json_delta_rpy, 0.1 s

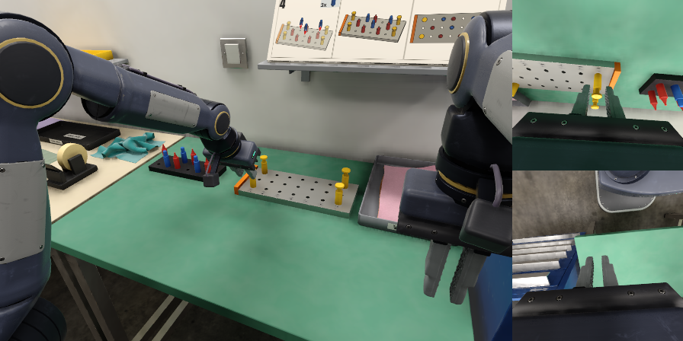R 285 -254 172, 0 0 -100, 0 100 0, 13. L 577 135 74, 58 0 -82, 0 100 0, 25. Base. Camera 4 -190 451, 77 40 -49, 43 -90 -7

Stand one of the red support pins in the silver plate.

{"left": {"position": {"x": -4.7, "y": 1.5, "z": 7.3}}}
